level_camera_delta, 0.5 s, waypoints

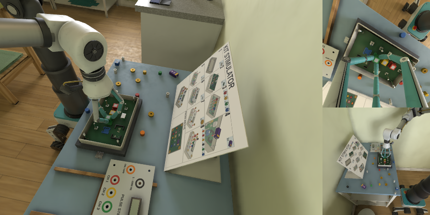R -154 501 337, 0 100 0, 16 0 99, 17, tips 0 -14 198, 14 7 199, -13 8 199. Base. Camera 557, 6 78 62, 100 -8 0

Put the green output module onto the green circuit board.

R500505499501501500485t500509497i482492493m517493494 B500500500
